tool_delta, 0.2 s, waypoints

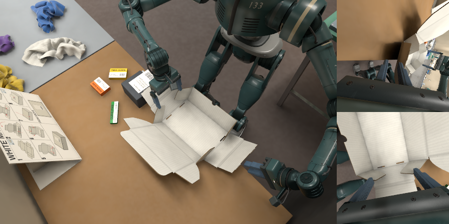R -56 892 561, 12 98 -14, -72 -1 -70, 110. L 233 923 266, -63 64 44, -45 -77 46, 26. Base. Camera 1001, -6 88 48, 100 7 0

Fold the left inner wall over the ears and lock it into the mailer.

R493500514501499499501 L507501514491501499500 B500500500
